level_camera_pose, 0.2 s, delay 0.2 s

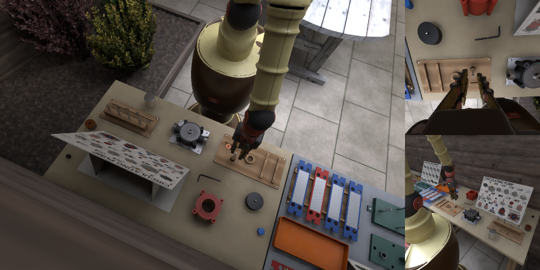R 212 836 320, 0 100 -1, -92 0 39, 24. Base. Camera 1756, 8 91 42, 100 -8 0
R553709330500600499408500539024 B500500500

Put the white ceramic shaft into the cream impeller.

R553717330
